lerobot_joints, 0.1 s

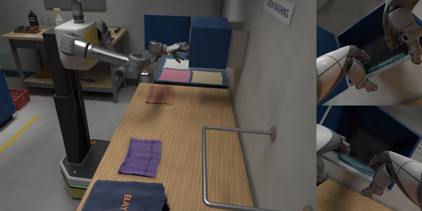R joints 76 9 -81 82 -5 -80 103, 730 196 1146, 66 13 -74, 75 -1 66, 79, tips 11 4 134, 25 99 135, 7 99 135, -12 100 132. L joints 16 11 1 109 -5 -25 21, 734 310 1134, 88 -7 -47, -47 -8 -88, 79, tips 11 -3 134, 25 -98 136, 6 -98 135, -11 -99 132. Torso joints 826. Base. Camera 802 -1524 1749, -13 85 -51, 99 15 1
{"right_j1.pos": 75.5, "right_j2.pos": 9.0, "right_j3.pos": -80.7, "right_j4.pos": 81.7, "right_j5.pos": -5.3, "right_j6.pos": -80.3, "right_j7.pos": 102.5, "right_grip.pos": 76, "right_thumb_x.pos": 10.9, "right_thumb_y.pos": 3.5, "right_thumb_z.pos": 133.7, "right_index_x.pos": 24.9, "right_index_y.pos": 98.6, "right_index_z.pos": 135.2, "right_middle_x.pos": 6.6, "right_middle_y.pos": 98.8, "right_middle_z.pos": 135.0, "right_ring_x.pos": -11.6, "right_ring_y.pos": 99.6, "right_ring_z.pos": 131.8, "left_j1.pos": 16.0, "left_j2.pos": 11.0, "left_j3.pos": 0.6, "left_j4.pos": 108.6, "left_j5.pos": -5.1, "left_j6.pos": -25.5, "left_j7.pos": 21.5, "left_grip.pos": 76, "left_thumb_x.pos": 10.8, "left_thumb_y.pos": -3.4, "left_thumb_z.pos": 134.2, "left_index_x.pos": 25.0, "left_index_y.pos": -98.3, "left_index_z.pos": 135.7, "left_middle_x.pos": 6.5, "left_middle_y.pos": -98.5, "left_middle_z.pos": 135.3, "left_ring_x.pos": -11.4, "left_ring_y.pos": -99.2, "left_ring_z.pos": 131.6, "t1.pos": 825.9, "forward.pos": 0.0, "left.pos": 0.0, "turn_left.pos": 0.0}

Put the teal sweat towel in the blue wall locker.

{"right_j1.pos": 75.1, "right_j2.pos": 8.0, "right_j3.pos": -81.6, "right_j4.pos": 76.9, "right_j5.pos": -6.2, "right_j6.pos": -76.7, "right_j7.pos": 104.1, "right_grip.pos": 77, "right_thumb_x.pos": 10.7, "right_thumb_y.pos": 3.3, "right_thumb_z.pos": 133.6, "right_index_x.pos": 24.9, "right_index_y.pos": 98.8, "right_index_z.pos": 135.2, "right_middle_x.pos": 6.6, "right_middle_y.pos": 99.1, "right_middle_z.pos": 135.0, "right_ring_x.pos": -11.6, "right_ring_y.pos": 99.8, "right_ring_z.pos": 131.8, "left_j1.pos": 17.5, "left_j2.pos": 10.0, "left_j3.pos": 1.2, "left_j4.pos": 103.8, "left_j5.pos": -5.2, "left_j6.pos": -22.0, "left_j7.pos": 20.7, "left_grip.pos": 76, "left_thumb_x.pos": 10.9, "left_thumb_y.pos": -3.6, "left_thumb_z.pos": 134.4, "left_index_x.pos": 24.9, "left_index_y.pos": -98.4, "left_index_z.pos": 135.7, "left_middle_x.pos": 6.4, "left_middle_y.pos": -98.3, "left_middle_z.pos": 135.4, "left_ring_x.pos": -11.4, "left_ring_y.pos": -98.9, "left_ring_z.pos": 131.5, "t1.pos": 824.6, "forward.pos": -0.1, "left.pos": 0.0, "turn_left.pos": 0.0}
